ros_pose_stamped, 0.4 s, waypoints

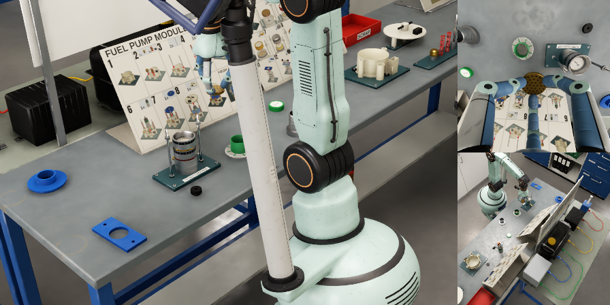R 326 -26 203, 1 -2 -100, 50 87 -1, 32, tips 0 -23 144, 23 12 145, -21 11 145. Base. Camera -821 972 910, 64 -57 -51, -69 -72 -5
pose: {position: {x: 0.3259, y: -0.0261, z: 0.2031}, orientation: {x: 0.258, y: 0.966, z: -0.006, w: 0.006}}
gripper: {position: 0.0321}
thumb: {thumb_x: 0.0000, thumb_y: -0.0225, thumb_z: 0.1440}
index: {index_x: 0.0229, index_y: 0.0118, index_z: 0.1445}
middle: {middle_x: -0.0211, middle_y: 0.0111, middle_z: 0.1451}
base: {forward: 0.0000, left: 0.0000, turn_left: 0.000}

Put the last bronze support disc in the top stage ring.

pose: {position: {x: 0.3182, y: 0.0823, z: 0.1860}, orientation: {x: 0.257, y: 0.966, z: -0.001, w: 0.004}}
gripper: {position: 0.0168}
thumb: {thumb_x: 0.0000, thumb_y: -0.0030, thumb_z: 0.1344}
index: {index_x: -0.0039, index_y: -0.0024, index_z: 0.1288}
middle: {middle_x: 0.0070, middle_y: -0.0039, middle_z: 0.1272}
base: {forward: 0.0000, left: -0.0002, turn_left: 0.000}
